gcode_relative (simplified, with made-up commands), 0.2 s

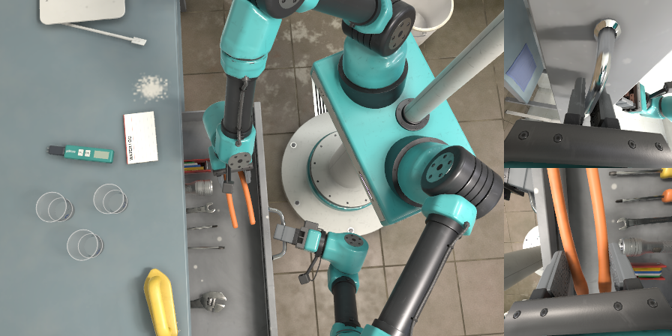R 470 -22 153, 10 46 -88, 98 -21 0, 53. L 414 143 51, 78 -63 -6, 5 -3 100, 11. Camera 519 184 1374, -8 -17 -98, -92 39 1

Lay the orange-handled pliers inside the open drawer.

T1 G91 G1 X-0.7 Y0.4 Z-31.7 A0.0 B0.0 C0.0 S42.8
T2 G91 G1 X0.0 Y0.0 Z0.0 A0.0 B0.0 C0.0 S0.3
